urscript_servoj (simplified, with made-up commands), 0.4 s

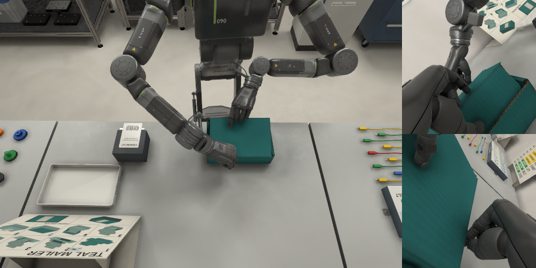R joints 66 32 -83 76 104 -44 -55, 523 -59 913, 11 12 -99, 14 98 14, 0, tips 7 49 122, 18 42 122, 6 44 74, -9 40 66, -22 39 60. L joints 52 35 -92 129 -10 -67 75, 373 -17 963, 39 -23 -89, -76 46 -46, 33, tips 15 -15 124, 15 -82 125, 6 -44 74, -10 -41 66, -21 -39 60. Torso joints 387. Base. Camera 887 -168 1740, -51 2 -86, 7 100 -2
right: servoj([1.1546, 0.5592, -1.4449, 1.3221, 1.8194, -0.7689, -0.9684])
right: rq_move(255)
right: set_thumb([0.007, 0.049, 0.122])
right: set_index([0.018, 0.042, 0.122])
right: set_middle([0.006, 0.044, 0.074])
right: set_ring([-0.009, 0.040, 0.066])
right: set_little([-0.022, 0.039, 0.060])
left: servoj([0.9016, 0.6037, -1.5975, 2.2478, -0.1762, -1.1624, 1.3176])
left: rq_move(168)
left: set_thumb([0.015, -0.015, 0.124])
left: set_index([0.015, -0.082, 0.125])
left: set_middle([0.006, -0.044, 0.074])
left: set_ring([-0.010, -0.041, 0.066])
left: set_little([-0.021, -0.039, 0.060])
set_torso([0.387])
set_base([0.000, 0.000, 0.0000])

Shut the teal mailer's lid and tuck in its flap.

right: servoj([1.1536, 0.5598, -1.4457, 1.3237, 1.8180, -0.7670, -0.9679])
right: set_thumb([0.015, 0.042, 0.125])
right: set_index([0.016, 0.051, 0.126])
right: set_little([-0.021, 0.039, 0.060])
left: servoj([1.0855, 0.5642, -1.5951, 2.1962, 0.3115, -1.1908, 1.1791])
left: rq_move(165)
left: set_thumb([0.015, -0.012, 0.124])
left: set_index([0.015, -0.078, 0.125])
left: set_ring([-0.010, -0.041, 0.065])
left: set_little([-0.022, -0.039, 0.059])
